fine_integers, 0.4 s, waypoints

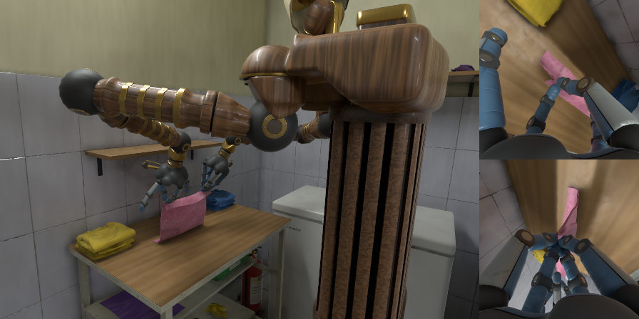R 660 -162 217, 41 27 -87, -72 68 -13, 8, tips 0 -18 179, 9 2 181, -3 10 183, -4 -4 181. L 665 70 216, 43 -11 -89, 90 0 44, 0, tips 0 7 178, 115 0 177, -1 -11 179, -115 0 177. Base. Camera -239 828 592, 56 -81 -17, -82 -58 3
66014,-16189,21740,-10864,23923,1070,842,0,-1772,17885,926,199,18125,-299,1030,18341,-391,-407,18111,66490,7023,21649,19492,19063,3351,0,0,748,17846,11519,17,17700,-60,-1115,17892,-11517,11,17692,0,0,0

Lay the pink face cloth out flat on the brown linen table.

64244,-16163,20338,-10892,24140,1253,0,0,-961,17475,-779,10,17169,48,-1017,17236,1164,-19,17274,64717,7025,20206,19664,19244,3113,0,0,-2,17438,11530,17,17681,-13,3,17236,-11497,11,17703,1,-5,3
